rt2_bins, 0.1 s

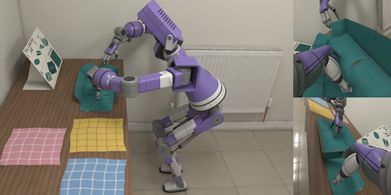R 472 -285 86, 0 1 -100, 69 72 1, 77, tips 15 -1 125, 21 90 125, 4 94 125, -13 96 122. L 555 -6 13, 1 -1 -100, 0 100 -1, 73, tips 15 14 121, 15 -105 124, 6 -43 74, -10 -40 66. Base. Camera 471 1662 1051, -11 -84 -54, -99 9 6

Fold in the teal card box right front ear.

0 123 129 136 127 129 119 86 128 131 128 128 128 128 128 124 128 128 125 128 128 128 128 128 128 128 100 128 128 128 128 128 128 128 128 128 128 128 128 128 128 128
